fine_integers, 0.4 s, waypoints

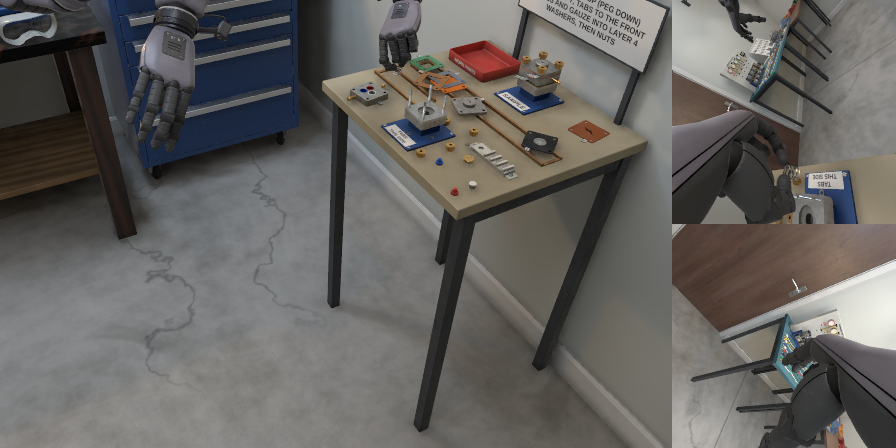R 338 -368 261, -13 -48 -87, 90 -42 10, 96, tips 15 -12 123, 26 105 124, 5 106 125, -16 106 122, -40 102 103. L 320 220 139, 35 -2 -94, -28 95 -12, 3, tips 14 -33 109, 22 -57 110, 5 -45 62, -12 -43 56, -28 -40 51. Base. Camera 1108 -761 797, -52 53 -66, 70 72 3
33805,-36806,26122,23219,14483,-5331,9600,1501,-1206,12306,2592,10543,12443,500,10634,12532,-1610,10619,12174,-3972,10202,10318,32029,22006,13948,-4265,27611,-983,266,1396,-3334,10870,2181,-5747,10961,500,-4452,6248,-1178,-4301,5616,-2780,-4044,5130,0,0,0

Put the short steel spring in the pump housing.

33879,-36821,26165,23223,14483,-5329,9600,1499,-1201,12307,2592,10539,12445,500,10631,12533,-1610,10615,12175,-3972,10200,10320,37931,24748,10863,-168,29450,-1253,21,1681,-4360,10406,2082,-4813,10417,500,-4454,6238,-1160,-4258,5634,-2758,-4051,5122,-7,2,0
